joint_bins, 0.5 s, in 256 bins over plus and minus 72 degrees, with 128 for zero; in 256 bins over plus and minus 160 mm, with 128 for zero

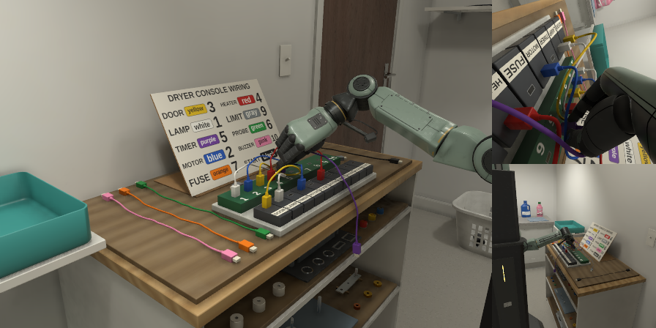R joints 102 15 96 46 -79 -102, 108 -606 937, 1 -62 -79, 99 -12 10, 1, tips 17 44 148, 21 74 150, 8 54 76, -13 52 67. Torso joints 697. Base. Camera 949 -103 1267, -76 -57 -32, -60 80 0

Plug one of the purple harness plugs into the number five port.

130 126 125 134 134 127 0 128 128 128 128 128 128 128 128 128 128 128 128 128 128 128 128
